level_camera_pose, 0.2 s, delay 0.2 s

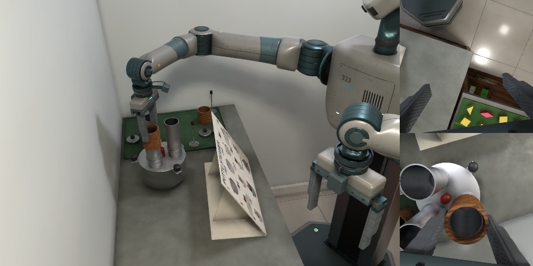R -227 781 1120, 0 100 0, -34 0 -94, 67. L 270 651 554, 0 100 0, 58 0 -82, 128. Base. Camera 1050, -3 58 82, 100 5 0
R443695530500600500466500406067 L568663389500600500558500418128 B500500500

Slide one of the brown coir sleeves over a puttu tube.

R443709530500600499466499406057
